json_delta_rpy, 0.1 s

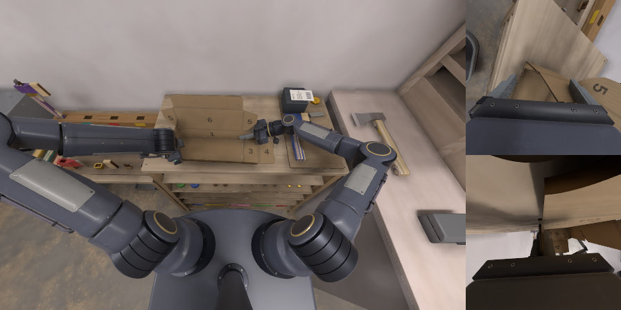R 531 -35 28, 2 91 -42, -100 2 0, 3. L 424 248 85, 46 16 -87, 82 31 49, 110. Base. Head 1 60. Camera 40 1 693, 50 1 -86, 2 -100 0

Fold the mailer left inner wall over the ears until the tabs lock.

{"right": {"grip": 0.00}, "left": {"position": {"x": 6.7, "y": 0.0, "z": 0.5}}}
